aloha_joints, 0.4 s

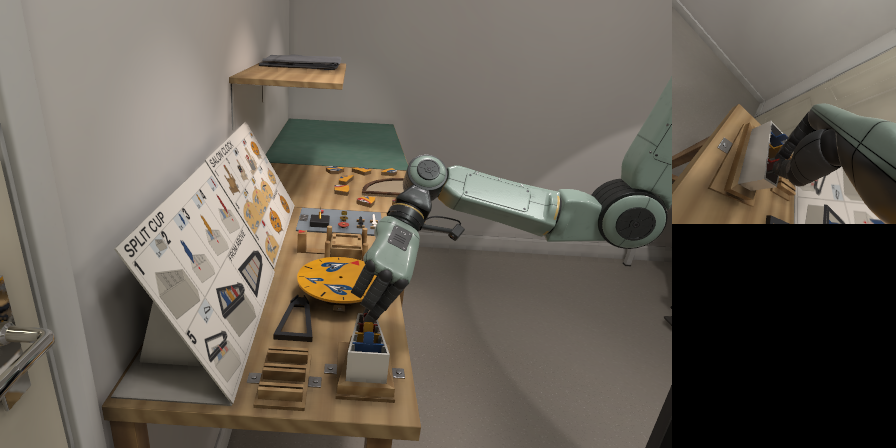R joints -3 7 93 45 -81 -97, 563 178 104, 36 15 -92, -7 99 14, 0, tips 20 45 149, 23 61 150, 8 54 76, -14 52 67. Torso joints 747. Camera 469 862 567, 21 -89 -40, -97 -25 5
[-0.051, 0.119, 1.628, 0.793, -1.409, -1.689, 0.00, 0.020, 0.045, 0.149, 0.023, 0.061, 0.150, 0.008, 0.054, 0.076, -0.014, 0.052, 0.067, 0.747]

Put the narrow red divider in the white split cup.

[-0.045, 0.120, 1.629, 0.795, -1.414, -1.692, 0.00, 0.020, 0.043, 0.149, 0.023, 0.062, 0.150, 0.008, 0.053, 0.076, -0.014, 0.052, 0.068, 0.747]
